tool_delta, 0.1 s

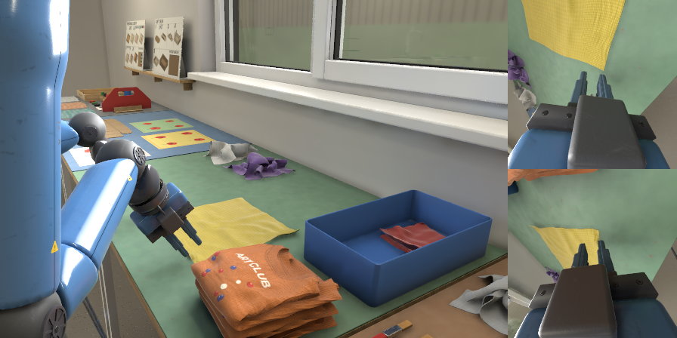R -127 384 695, 38 85 36, -73 52 -44, 22. L -256 384 901, 44 86 28, -72 52 -46, 22. Base. Camera 1209, 0 32 95, 100 0 0

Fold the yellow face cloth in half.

R500497502499500500503 L501498501498500500503 B500500500
